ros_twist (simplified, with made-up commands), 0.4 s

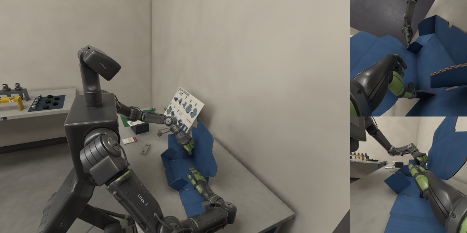R 397 -152 841, -50 57 -65, 26 81 52, 30, tips 56 104 74, 27 144 96, 4 153 102, -18 145 97, -36 125 82. L 484 72 879, 41 -26 -87, -3 95 -30, 29, tips 16 -16 107, 16 -78 107, 6 -43 74, -10 -40 66, -22 -39 60. Base. Camera 96 -727 1569, 30 84 -45, 95 -31 5

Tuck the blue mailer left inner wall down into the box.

right_twist: {linear: {x: 0.001, y: 0.000, z: 0.000}, angular: {x: 0.00, y: 0.00, z: 0.00}}
right_gripper: {position: 0.030}
right_thumb: {thumb_x: 0.000, thumb_y: 0.000, thumb_z: 0.000}
right_index: {index_x: 0.000, index_y: 0.000, index_z: 0.000}
right_middle: {middle_x: 0.000, middle_y: 0.000, middle_z: 0.000}
right_ring: {ring_x: 0.000, ring_y: 0.000, ring_z: 0.000}
right_little: {little_x: -0.007, little_y: -0.005, little_z: 0.004}
left_twist: {linear: {x: -0.083, y: 0.005, z: 0.136}, angular: {x: -0.01, y: 0.30, z: -0.15}}
left_gripper: {position: 0.029}
left_thumb: {thumb_x: 0.000, thumb_y: 0.000, thumb_z: 0.000}
left_index: {index_x: 0.000, index_y: 0.000, index_z: 0.000}
left_middle: {middle_x: 0.000, middle_y: 0.000, middle_z: 0.000}
left_ring: {ring_x: 0.000, ring_y: 0.000, ring_z: 0.000}
left_little: {little_x: 0.000, little_y: 0.000, little_z: 0.000}
cmd_vel: {linear: {x: 0.000, y: 0.000}, angular: {z: 0.000}}
